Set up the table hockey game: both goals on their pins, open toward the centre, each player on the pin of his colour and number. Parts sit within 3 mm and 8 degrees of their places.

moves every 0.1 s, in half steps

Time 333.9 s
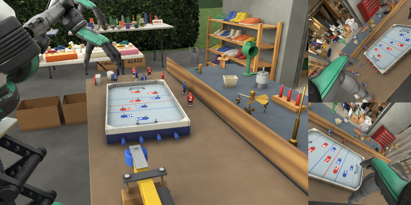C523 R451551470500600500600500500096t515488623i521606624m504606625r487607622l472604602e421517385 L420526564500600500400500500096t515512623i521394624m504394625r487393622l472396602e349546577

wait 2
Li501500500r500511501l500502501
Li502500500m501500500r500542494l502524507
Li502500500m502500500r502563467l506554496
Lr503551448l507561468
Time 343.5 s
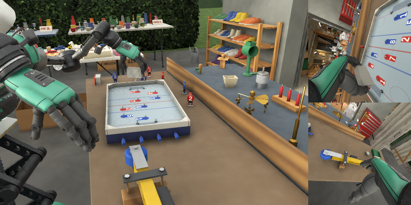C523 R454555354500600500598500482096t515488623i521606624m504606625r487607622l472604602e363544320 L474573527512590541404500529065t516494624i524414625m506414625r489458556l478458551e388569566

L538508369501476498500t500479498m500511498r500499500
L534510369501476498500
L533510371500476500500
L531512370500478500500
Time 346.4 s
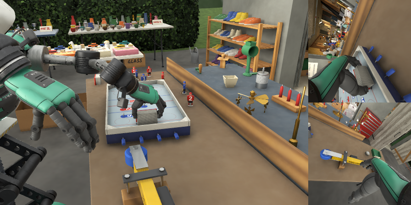C523 R454555354500600500598500482096t515488623i521606624m504606625r487607622l472604602e363544320 L488591451491590543402499483065t515494624i524414625m506414625r490457556l478458551e429556502

L500512500
L500508500
hold
hold
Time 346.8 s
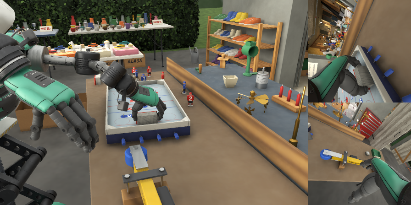C523 R454555354500600500598500482096t515488623i521606624m504606625r487607622l472604602e363544320 L488593451491590543402499483066t515495624i523414625m506414625r490457556l478458551e429556502

Lt501489500i499505500m500505500
Lt501500500i500501500m500501500
Lt500501500i500499500m500499500
Lt500501500i500498500m500498500
Lt500501500i500497500m500498500
Lt500502500i500497500m500497500
Lt500507500i500492500m500492500r500502503l501502502
Lt500507500i500492500m500492500r500503504l501503503
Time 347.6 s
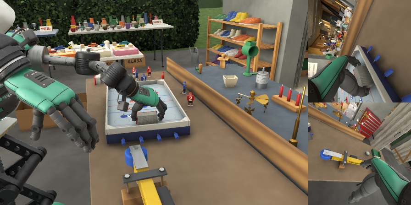C523 R454555354500600500598500482096t515488623i521606624m504606625r487607622l472604602e363544320 L488593451491590543402499483079t515501624i523406625m506407625r490458558l478460552e429557502

Lm500494500r500502507l500502505
hold
L499492502r500500504l501500503
L499478502l501500502
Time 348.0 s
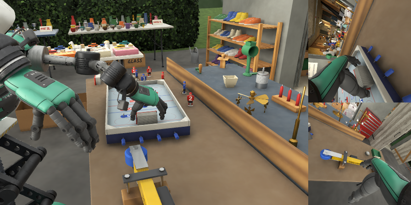C523 R454555354500600500598500482096t515488623i521606624m504606625r487607622l472604602e363544320 L488592451491590543402499483086t515504624i523403625m506403625r490460564l478461557e429556502

L497466505t500494500i500506500m500506500r500500503l501500503e504478506
L498460513500498500500t500488500i500512500m500511500r500500502e503466511
L496460534498494499500t500488500i500512500m500512500e501460532
L491466561496488500500t500488500i500512500m500512500e498462557
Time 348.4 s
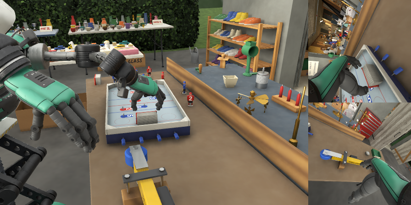C523 R454555354500600500598500482096t515488623i521606624m504606625r487607622l472604602e363544320 L488584456491590542402499480063t515492624i523415625m506414625r490460566l479461559e429550505

L487478590494482499500t500489500i500512500m500512500e492464581
L485484612492478498500t500489500i500512500m500512500e483456599
L483488624492476498500t500490500i500511500m500512500e470448606
L481494628490474497500t500491500i500505500m500505500e462468604
